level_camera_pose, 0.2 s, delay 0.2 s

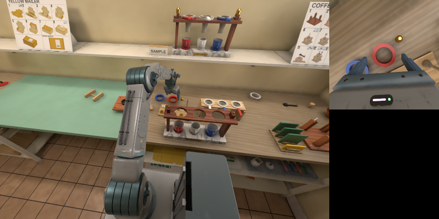R 65 621 750, 17 96 20, 80 -1 -60, 99. Base. Head -83 46. Camera 1533, 0 72 70, 100 0 0
R516655437517596520580499440099 B500500500 E500500

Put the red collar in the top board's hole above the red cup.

R517657438
